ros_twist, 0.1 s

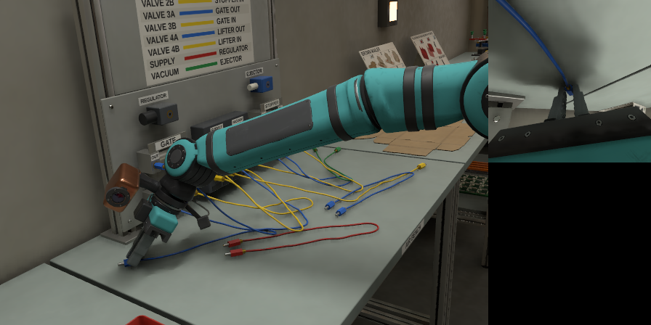R 625 648 19, 5 61 -79, -100 7 -1, 14. Camera -236 702 472, 90 -31 -31, -35 -93 -7

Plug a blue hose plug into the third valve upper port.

twist: {linear: {x: -0.057, y: -0.050, z: 0.162}, angular: {x: -0.22, y: 0.02, z: -0.13}}
gripper: {position: 0.000}
